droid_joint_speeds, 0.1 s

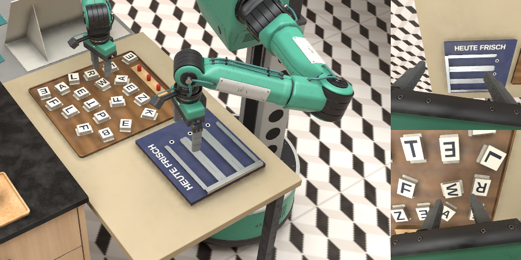R joints 92 21 -98 103 -90 82 60, 521 -11 70, -1 -1 -100, 39 -92 0, 49. L joints 141 84 -123 107 100 -106 23, 454 531 252, -1 0 -100, 0 -100 0, 110. Torso joints 582. Base. Camera 955 1626 1421, -31 -65 -69, -92 40 4

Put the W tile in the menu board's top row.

[-0.13, -0.08, -0.08, -0.09, -0.13, -0.10, 0.01, 0.55, 0.00, 0.00, 0.00, 0.00, 0.00, 0.00, 0.00, 0.00, 0.001, 0.000, 0.000, 0.00]
